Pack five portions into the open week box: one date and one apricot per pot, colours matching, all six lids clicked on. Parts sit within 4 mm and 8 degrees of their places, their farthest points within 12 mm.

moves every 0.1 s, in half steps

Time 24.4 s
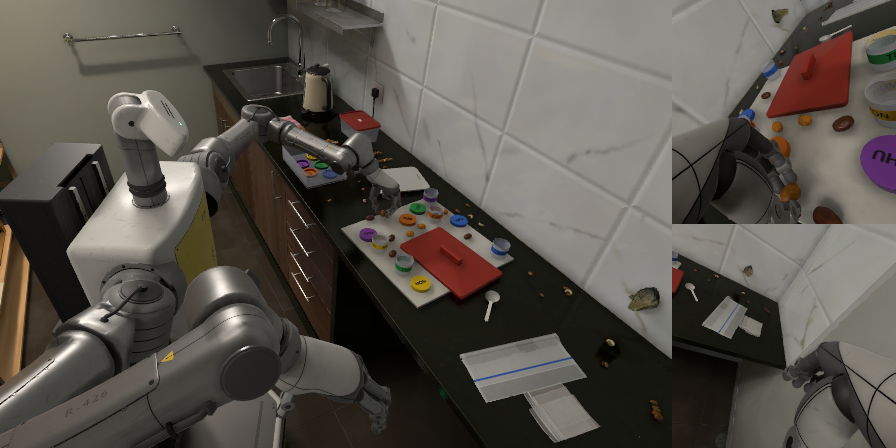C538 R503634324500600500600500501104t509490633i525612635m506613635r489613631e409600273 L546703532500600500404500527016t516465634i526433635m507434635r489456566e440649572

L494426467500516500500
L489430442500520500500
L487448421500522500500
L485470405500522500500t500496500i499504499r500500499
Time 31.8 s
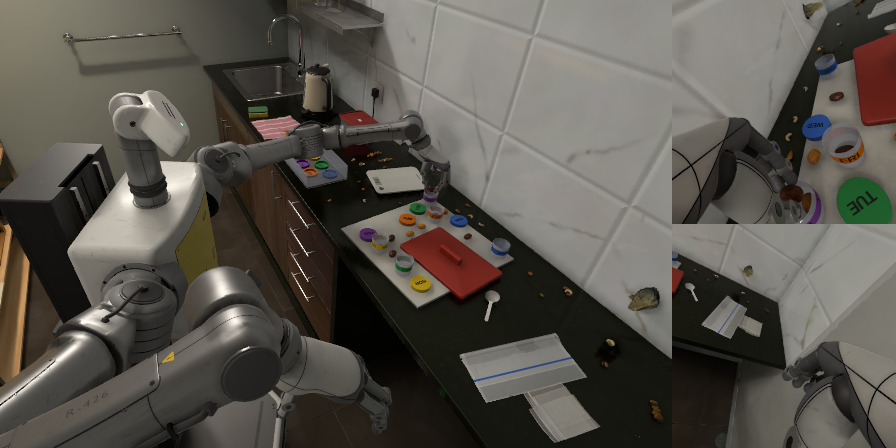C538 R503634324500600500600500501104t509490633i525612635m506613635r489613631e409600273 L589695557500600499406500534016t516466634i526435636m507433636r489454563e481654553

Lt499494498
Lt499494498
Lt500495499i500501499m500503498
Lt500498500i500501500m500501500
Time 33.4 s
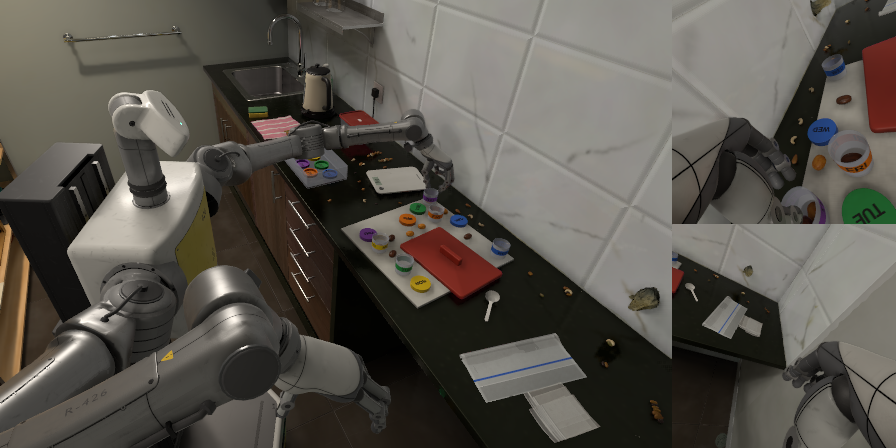C538 R503634324500600500600500501104t509490633i525612635m506613635r489613631e409600273 L592692555500600500404500528027t515471634i526428636m507428635r489456570e482653552

L542490431502468501500r500500501
L539514437502472501500
L528524456501480498500e524514476
L513520479501490498500
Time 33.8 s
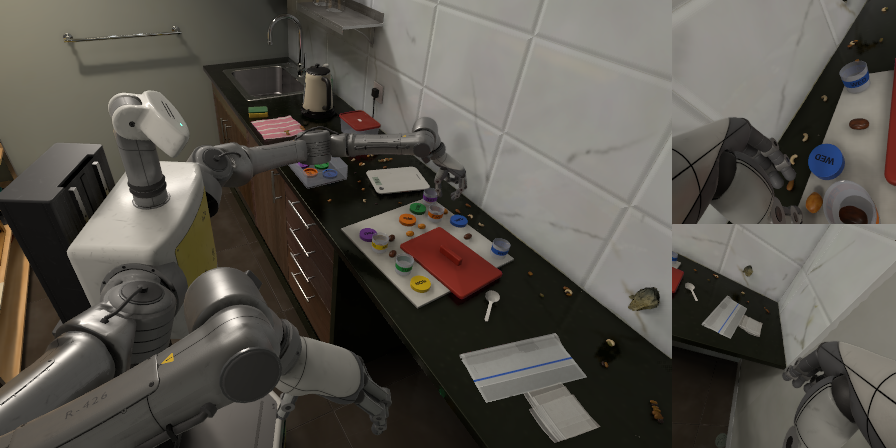C538 R503634324500600500600500501104t509490633i525612635m506613635r489613631e409600273 L600694543500600500400500509027t515471634i526428636m507427635r489456571e488656547

L502506494501496498500
hold
hold
L497520501
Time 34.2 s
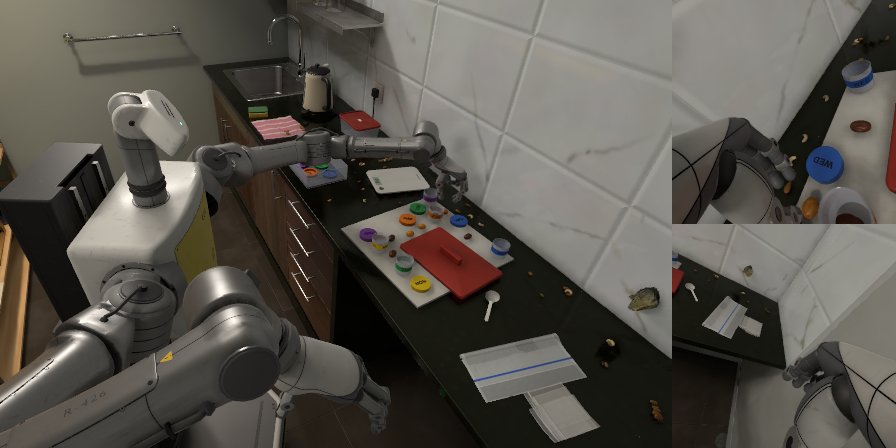C538 R503634324500600500600500501104t509490633i525612635m506613635r489613631e408600273 L600694543500600501400500507027t515471634i526428636m507427635r489456571e488656547

L497540501497500501500
L496550501
L497544501
L497534501
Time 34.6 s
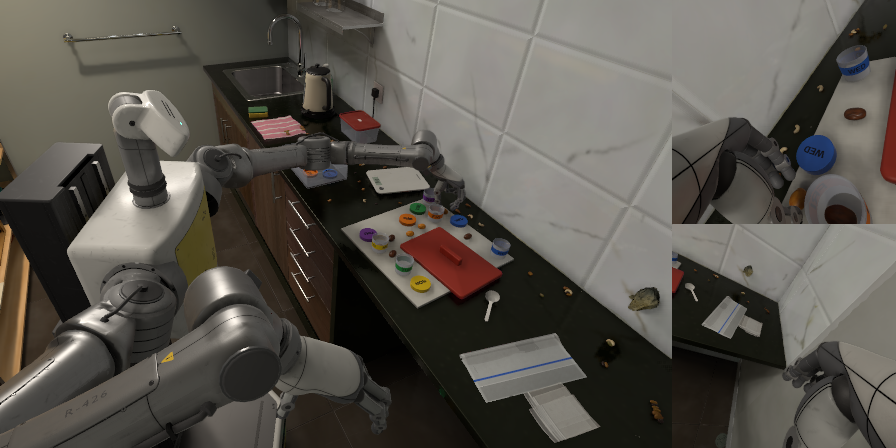C538 R503634324500600500600500501104t509490633i525612635m506613635r489613631e409600273 L600704543499600499400499507027t515471634i526428636m507427635r489456571e487660546

L498522499t500498500i500503500m500501500
L498512499t501495500i500506500m500504500
Li500506500
Lt501496500i500505500m500505500
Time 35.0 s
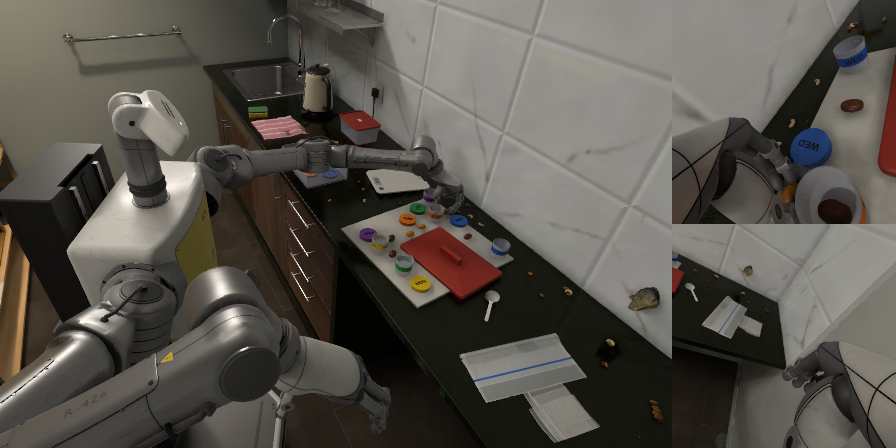C538 R503634324500600500600500501104t509490633i525612635m506613635r489613631e408600273 L600707543500600500400500507020t516468634i526432636m507430635r489456571e487662545

Lt500501500i500502499m500505500
Lm500505500
Lm500505500
Lt500498500m499500500
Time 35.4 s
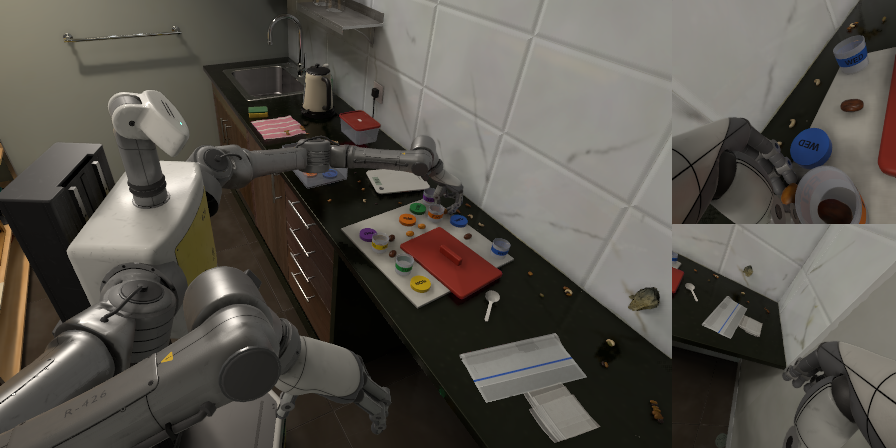C538 R503634324500600500600500501104t509490633i525612635m506613635r489613631e409600273 L600707543500600500400500507018t515469634i526434635m507436635r489456571e487662545

Lt501494499i499502500m500500499r500500499
Lr500500497
Li499503500m500501500
Lt500496499i499504499r500500497
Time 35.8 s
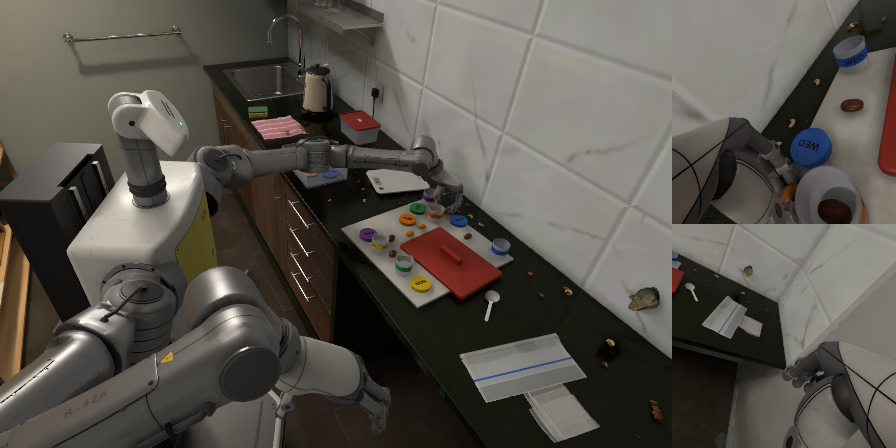C538 R503634324500600500600500501104t509490633i525612635m506613635r489613631e409600273 L600707543500600500400500507016t516467634i526433636m507436635r489456569e487662545

Lt500496499r500499497
Lt500496499i500504499
Lt500496499m500501499
L498494499
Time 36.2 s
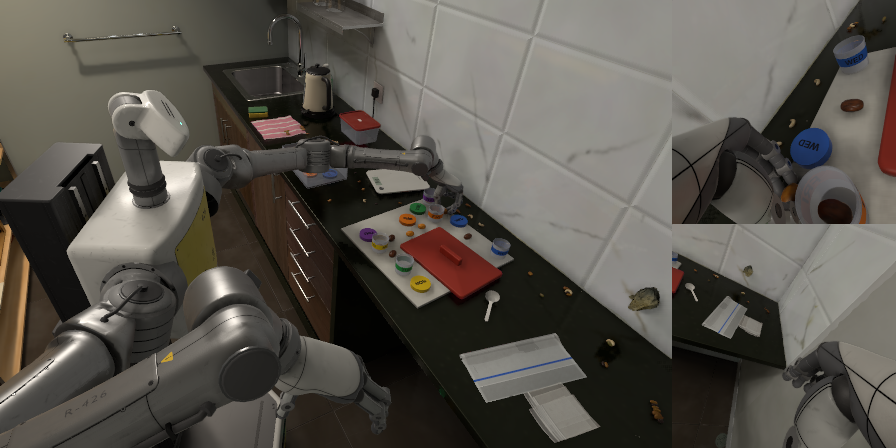C538 R503634324500600500600500501104t509490633i525612635m506613635r489613631e409600273 L600707543500600500400500507015t516467634i526434636m507436635r489455566e487662545

L496474499t500496499r500500499
L496446499t500495499
L493416496t500495499m500501500
L485404487t500495499i499504499r500500499
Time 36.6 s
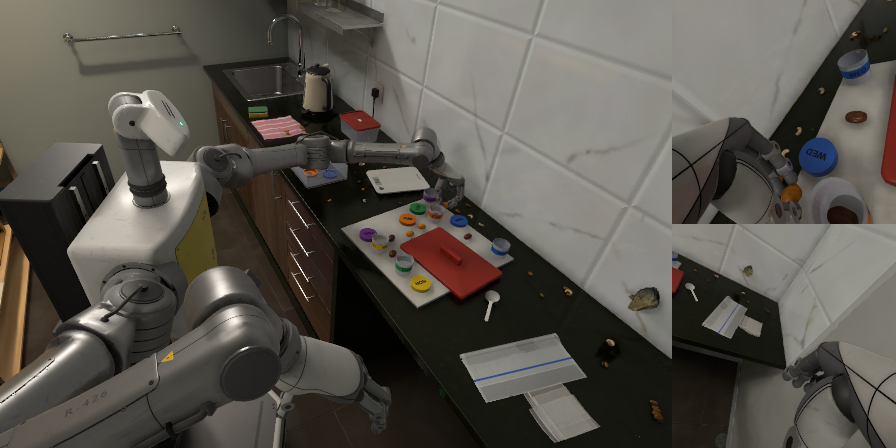C538 R503634324500600500600500501104t509490633i525612635m506613635r489613631e408600273 L600698542500600500400500507015t516467634i526434636m507437634r489455565e487658547

L460432467t500494499m500502500
L440478450t500494499e457498537
L450520459t500494499
L473538479t500494498
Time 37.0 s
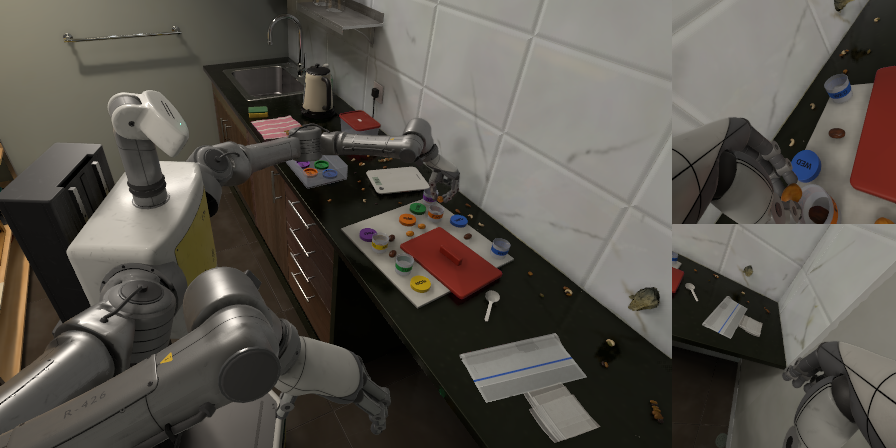C538 R503634324500600500600500501104t509490633i525612635m506613635r489613631e409600273 L591691535500600500400500507015t516467635i526435636m507437635r489455564e480656553

L492534493t500494498r500499499
L497514497t499494498
Lt499494498
Lt499494499
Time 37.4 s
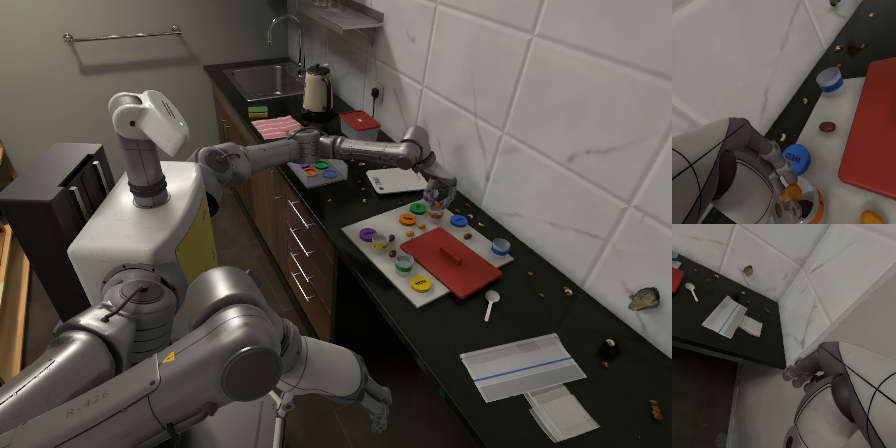C538 R503634324500600500600500501104t509490633i525612635m506613635r489613631e409600273 L590695534500600500400500507014t516467634i526435636m507437635r489454563e479658553

Lt499494499
Lt499494499
Lt500497499i500502499
Lt500500499i500499500m500500501
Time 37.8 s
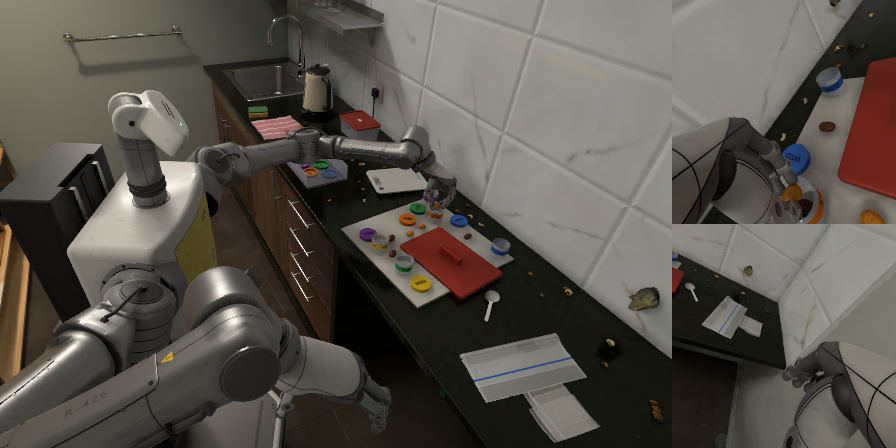C538 R503634324500600500600500501104t509490633i525612635m506613635r489613631e409600273 L590695534500600500400500507015t516467635i526435636m507437635r489454563e479658553

Lt500501500m500499500
Li500499500
Lt500501500i500499500m500498499
Lt500501500i500499500m500498500
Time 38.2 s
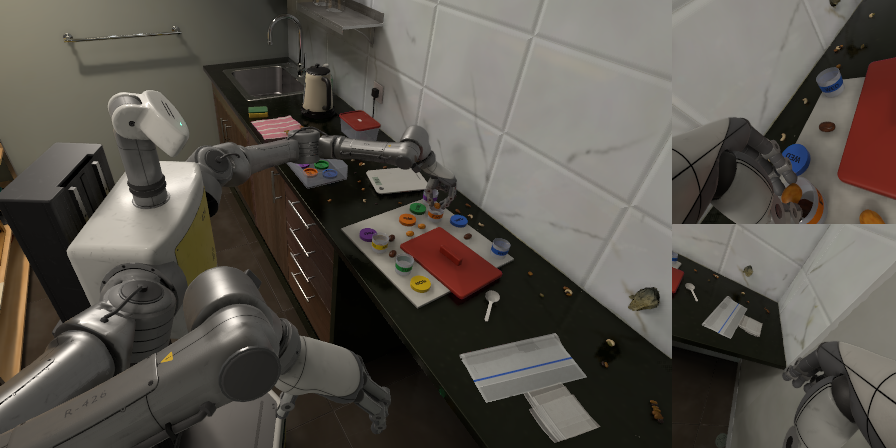C538 R503634324500600500600500501104t509490633i525612635m506613635r489613631e409600273 L590695534500600500400500507018t515468634i526433636m507436635r489454563e479658553

Lt500503500i500497500m500497500
Lt500502500i500497500m500495500r500501503
Lt500500499r500502505
Lt500499500r500501505
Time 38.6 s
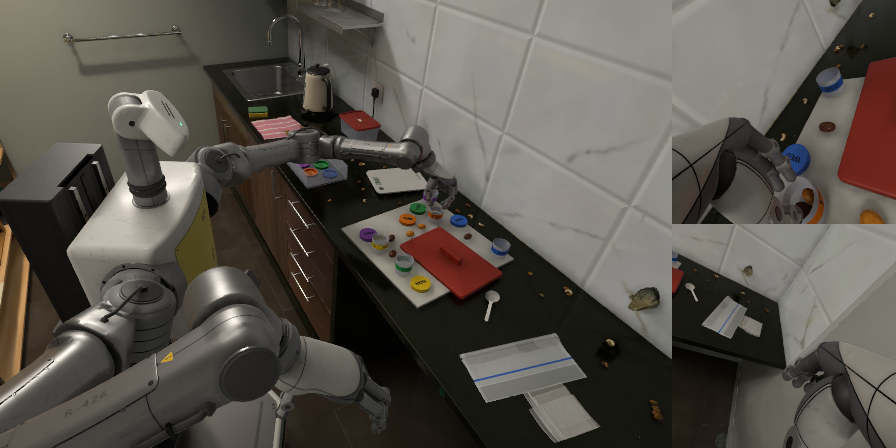C538 R503634324500600500600500501104t509490633i525612635m506613635r489613631e409600273 L590695534500600500400500507024t515470634i526430636m507431635r489456566e479658553

L492490493t500501500i500497500m500496501r500501504
L482472484501494498500r500500503
L463468465501486498500m500498500
L443480442502478501500r500500501
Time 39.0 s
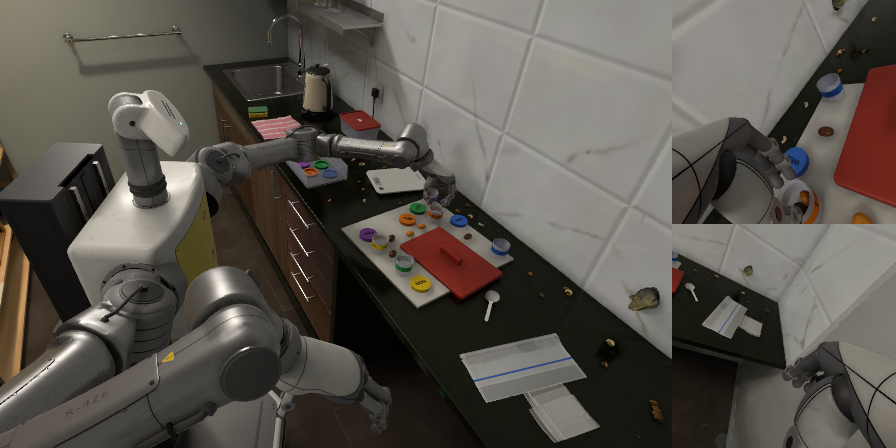C538 R503634324500600500600500501104t509490633i525612635m506613635r489613631e409600273 L587691530501600500400501503027t515471634i526427636m507427636r489456571e477657555

L440502437500478500500
L454520452500484500500
L475526473499492502500
hold
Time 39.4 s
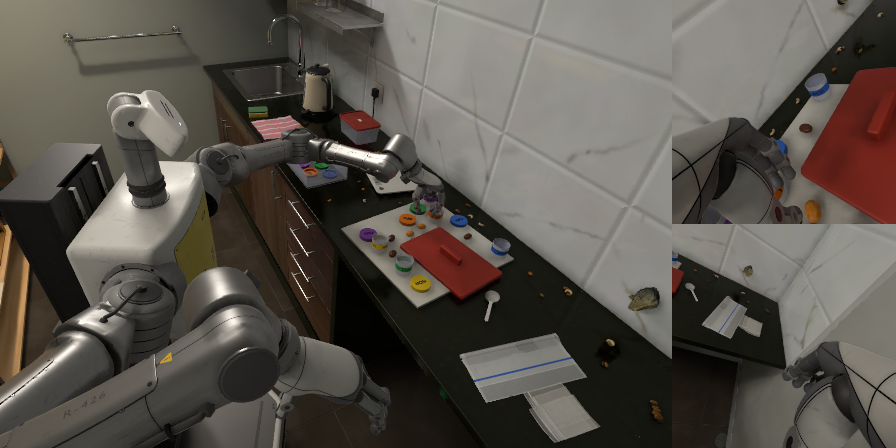C538 R503634324500600500600500501104t509490633i525612635m506613635r489613631e409600273 L577694520501600501400501491027t515471634i526427636m507428635r489456571e473661557

L496502499
hold
hold
hold
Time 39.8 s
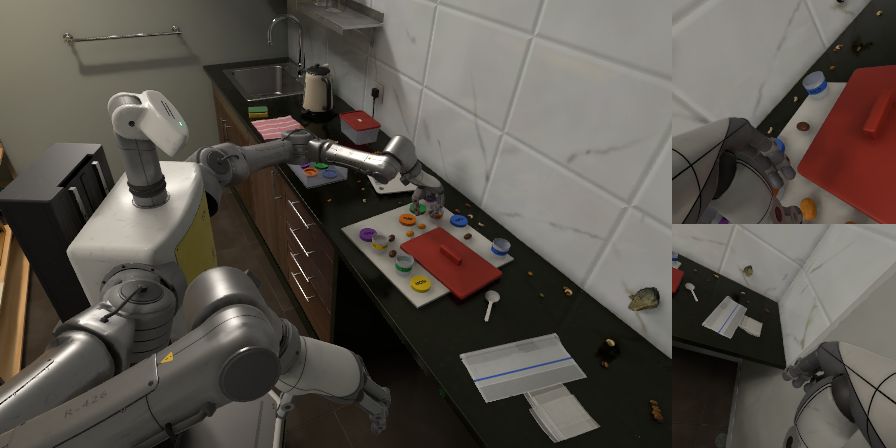C538 R503634324500600500600500501104t509490633i525612635m506613635r489613631e409600273 L577695520500600500400500491027t515471634i526427636m507428635r489456571e473661557

L500518500500498500500
L500540500
L497552501
L497548501
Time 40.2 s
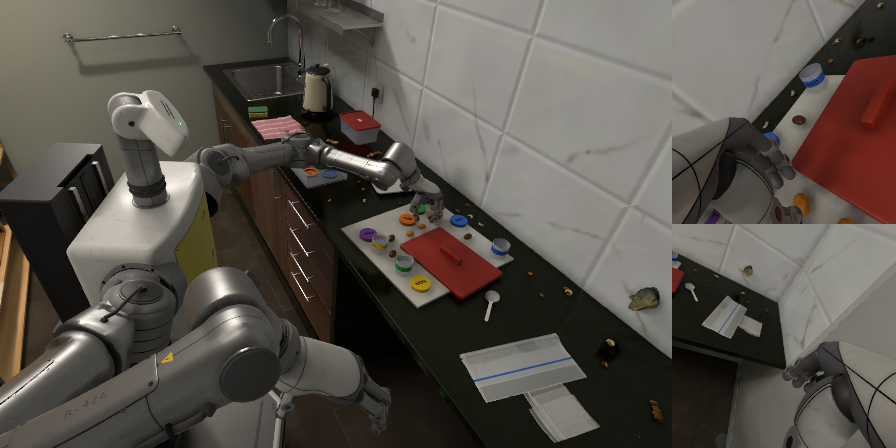C538 R503634324500600500600500501104t509490633i525612635m506613635r489613631e409600273 L577701520500600500400500490027t515471634i526427636m507428635r489456571e473664556

L498534499
L498522499t500498500i500503500m500501500
L498510499t501495500i500506500m500505500
L498506499i500506499
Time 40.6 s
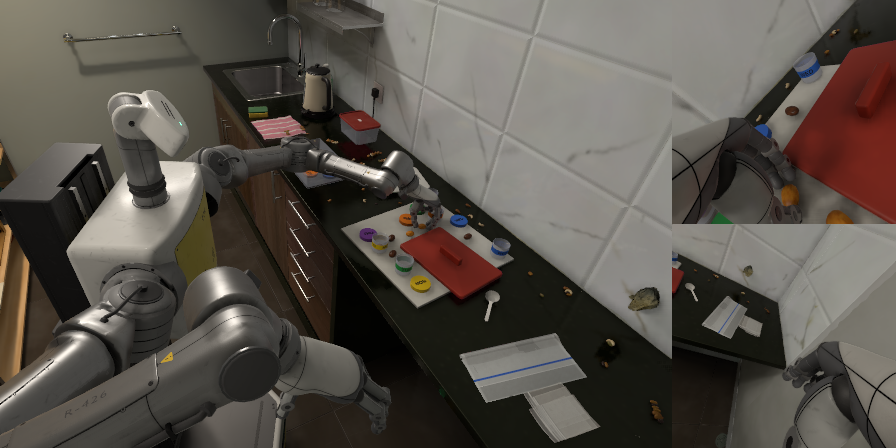C538 R503634324500600500600500501104t509490633i525612635m506613635r489613631e409600273 L577707520500600500400500490023t515469634i526430636m507429635r489456571e472667555

Lt501496500i500506499m500505500
Lt500499500i499502500m500501500
Lt500495498i499503499m500501499r500500498
Lt500494498i499502499r500500497
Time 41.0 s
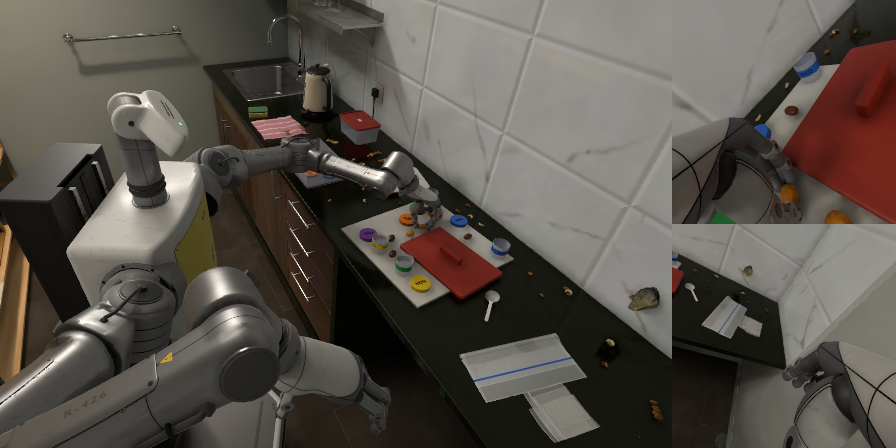C538 R503634324500600500600500501104t509490633i525612635m506613635r489613631e409600273 L577707520500600500400500490019t516468634i526433636m507432635r489456571e472668555

Lt501493498i500503499m500503499r500500497
Lt500495500r500500497
Lt500496500m500502500r500499497
hold
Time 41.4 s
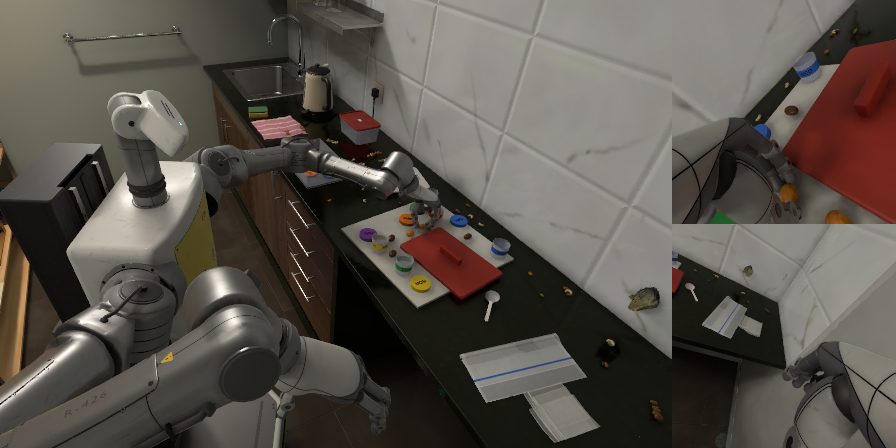C538 R503634324500600500600500501104t509490633i525612635m506613635r489613631e409600273 L577707520500600500400500490018t516467634i526433635m507432635r489456566e472668555

Lt500496499
L497494501t500496499
L500472500
L506444495
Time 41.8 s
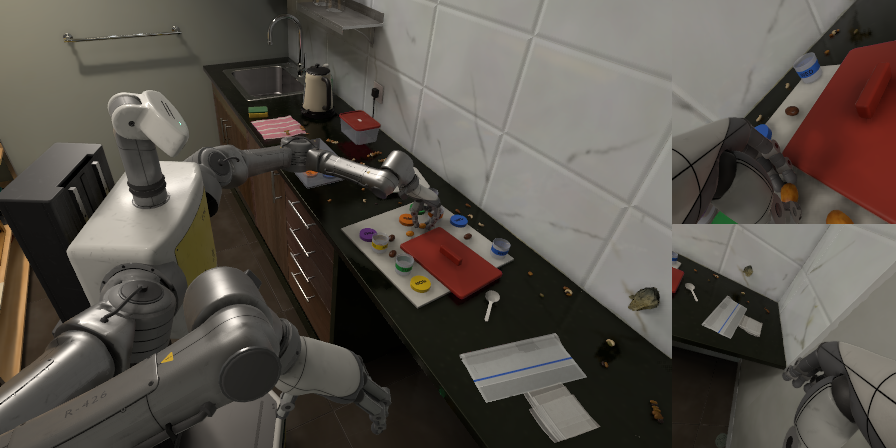C538 R503634324500600500600500501104t509490633i525612635m506613635r489613631e409600273 L577707520500600500400500490018t516467634i526433635m507432635r489455565e472667556

L531426482e541464483
L556426467
L581444454
L592466445
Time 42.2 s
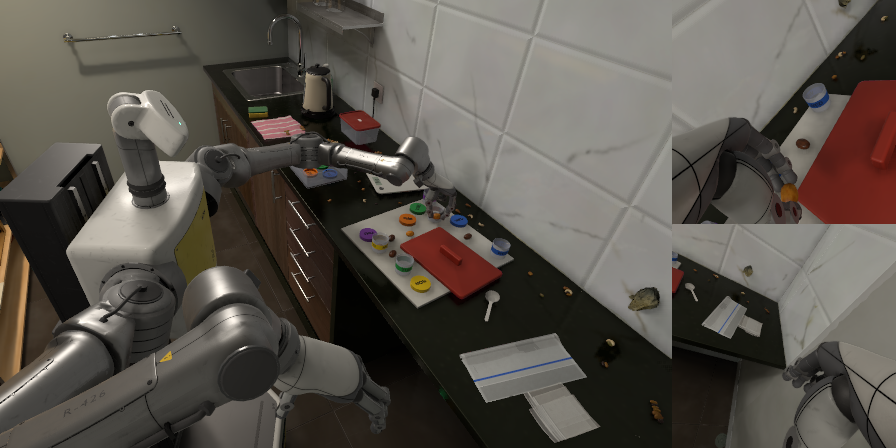C538 R503634324500600500600500501104t509490633i525612635m506613635r489613631e409600273 L588692514499600500400500490018t516467634i526433635m507432635r489455565e484661549

L597482442t500494499m500503499
L599492443t500493498r500500499
L599498443t500494498i499503500
L599500443t500494498
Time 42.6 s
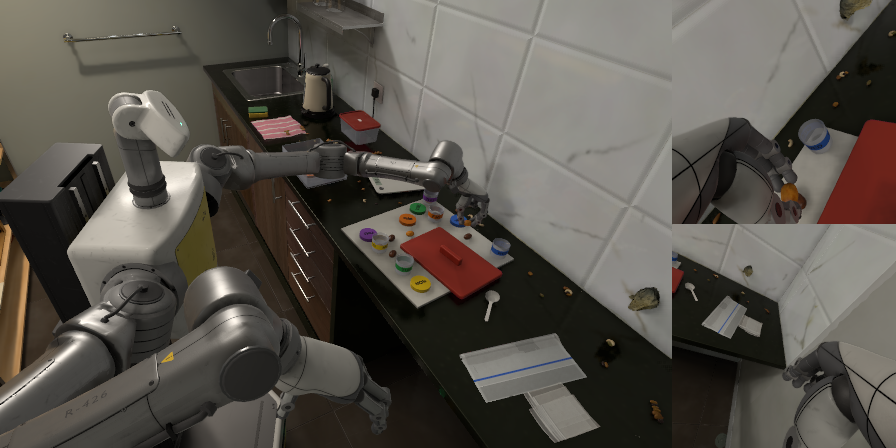C538 R503634324500600500600500501104t509490633i525612635m506613635r489613631e409600273 L609690503499600500400499490018t516466634i526433636m507432635r489455565e502658530

L599506443t500494499r500500499
L596512446
L574522458
L546526472
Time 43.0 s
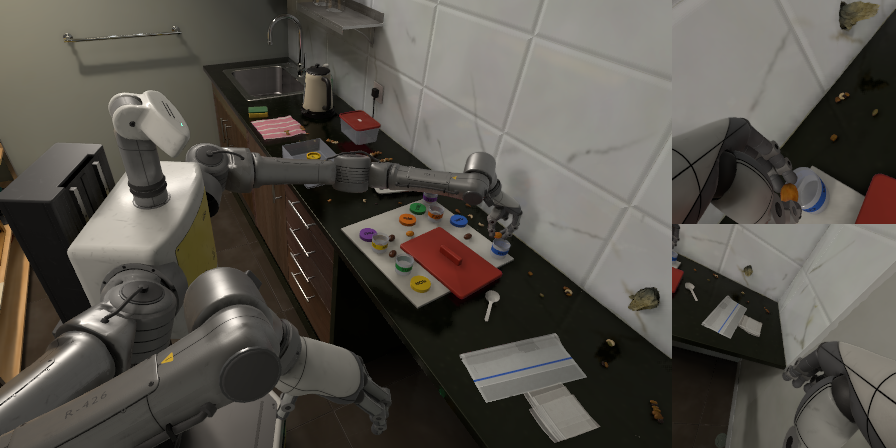C538 R503634324500600500600500501104t509490633i525612635m506613635r489613631e408600273 L628692492498600500400498490018t516466635i526433636m507432635r489455564e516651502

L520520489
L504508499
Lt500494498
hold
